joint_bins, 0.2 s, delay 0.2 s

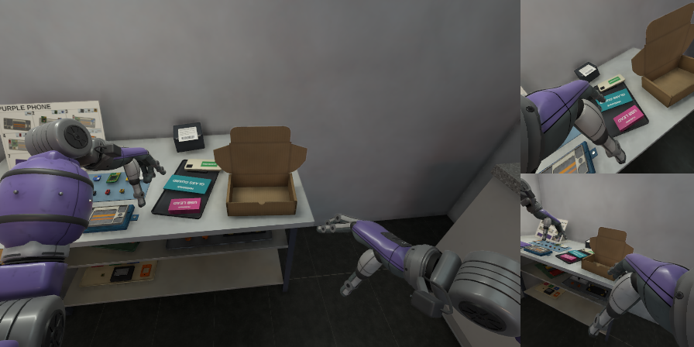R joints 30 62 -24 131 40 -34 47, 439 -139 124, 13 50 -85, 94 20 26, 96, tips 15 -12 123, 21 106 124, 4 106 125, -13 107 122. L joints 68 20 3 79 35 -85 -4, 633 271 127, -6 -25 -97, -100 9 4, 79, tips 15 12 123, 17 -105 124, 5 -59 109, -12 -66 116. Torso joints 364. Base. Camera 190 0 549, 76 0 -65, 0 -100 0

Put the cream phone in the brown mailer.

128 128 128 128 128 128 128 255 128 128 128 128 128 128 128 128 128 128 128 128 128 128 128 128 128 128 128 191 128 128 128 128 128 128 128 128 127 128 128 128 128 128 128 128
